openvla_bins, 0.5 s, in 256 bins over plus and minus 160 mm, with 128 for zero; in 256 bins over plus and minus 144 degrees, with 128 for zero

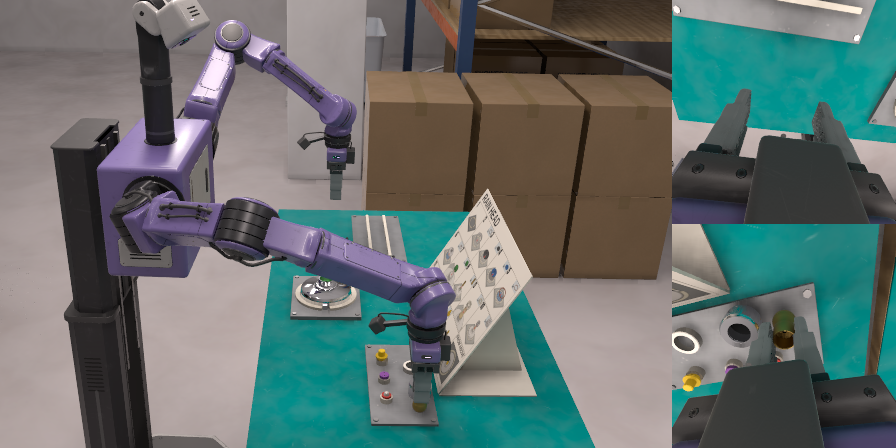R 158 310 1462, -2 91 41, -4 41 -91, 22. L 1 -90 2069, -2 91 42, -4 42 -91, 66. Base. Camera 937, 2 -91 -42

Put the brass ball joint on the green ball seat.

115 78 115 128 128 128 1 128 128 128 128 128 128 180 128 128 128
